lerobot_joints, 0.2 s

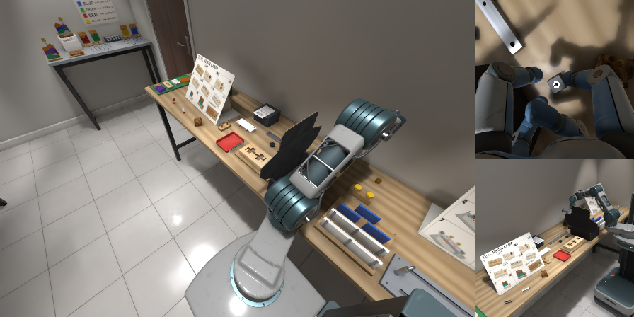R joints 71 23 36 87 -29 57 98, 194 -582 53, 27 4 -96, -94 -22 -28, 0, tips 0 -37 157, 28 0 158, 0 -24 98, -28 0 158. Torso joints 587. Base. Camera 3 115 698, 53 -41 -74, -61 -79 0
{"j1.pos": 70.8, "j2.pos": 22.9, "j3.pos": 36.4, "j4.pos": 87.2, "j5.pos": -29.2, "j6.pos": 56.6, "j7.pos": 97.7, "grip.pos": 0, "thumb_x.pos": 0.0, "thumb_y.pos": -36.6, "thumb_z.pos": 157.5, "index_x.pos": 28.5, "index_y.pos": 0.0, "index_z.pos": 157.5, "middle_x.pos": 0.0, "middle_y.pos": -23.5, "middle_z.pos": 98.4, "ring_x.pos": -28.4, "ring_y.pos": 0.0, "ring_z.pos": 157.5, "t1.pos": 586.8, "forward.pos": 0.0, "left.pos": 0.0, "turn_left.pos": 0.0}

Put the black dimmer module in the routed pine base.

{"j1.pos": 70.2, "j2.pos": 23.1, "j3.pos": 37.9, "j4.pos": 88.4, "j5.pos": -27.3, "j6.pos": 54.1, "j7.pos": 95.7, "grip.pos": 0, "thumb_x.pos": 0.0, "thumb_y.pos": -36.6, "thumb_z.pos": 157.5, "index_x.pos": 28.6, "index_y.pos": 0.0, "index_z.pos": 157.5, "middle_x.pos": 0.0, "middle_y.pos": -23.3, "middle_z.pos": 98.8, "ring_x.pos": -28.6, "ring_y.pos": 0.0, "ring_z.pos": 157.5, "t1.pos": 586.8, "forward.pos": 0.0, "left.pos": 0.0, "turn_left.pos": 0.0}
